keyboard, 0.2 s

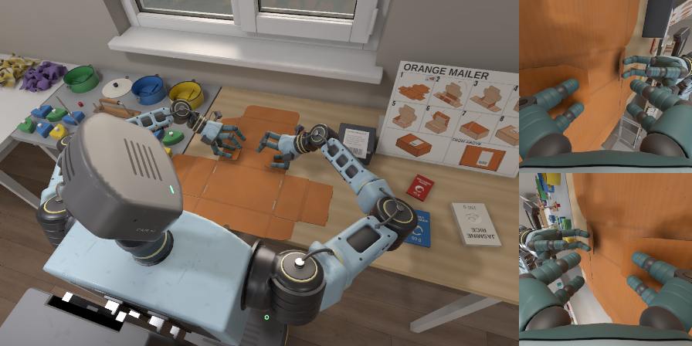R -33 765 625, -78 57 25, 55 82 -17, 62, tips 19 -38 120, 19 40 121, -19 38 120, -19 -38 120. L -130 767 656, 78 58 -24, 55 -81 -18, 62, tips 19 38 120, 19 -40 121, -19 -38 120, -19 38 120. Base. Camera 821, -6 81 58, 100 7 0

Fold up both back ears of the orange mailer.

R> d17 r13 s6 index 0 -1 0 L> a17 r13 w5 index 0 1 -1
